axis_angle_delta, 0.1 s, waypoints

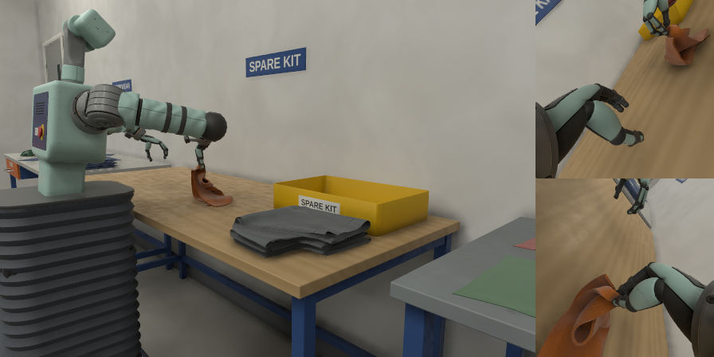R 513 34 142, 9 -3 -100, 31 95 0, 0, tips 14 30 105, 18 43 106, 5 42 105. L 441 302 161, 16 -7 -98, -89 42 -17, 49, tips 13 -9 104, 18 -70 105, 4 -70 105. Base. Camera -288 -1369 349, 63 76 -16, 77 -63 0

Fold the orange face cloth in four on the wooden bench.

right position: -0.7 4.2 -1.9; rotation: -0.22 -0.11 0.97 12.2; thumb: 0.4 3.6 -1.9; index: -0.2 -2.3 -1.2; middle: -0.1 -1.0 -0.6
left position: 0.0 -0.1 0.0; rotation: -0.39 0.90 0.18 0.4; gripper: 4.8; thumb: 0.0 0.0 0.0; index: 0.0 0.0 0.0; middle: 0.0 0.1 0.0
base: 0.0 0.0 0.1
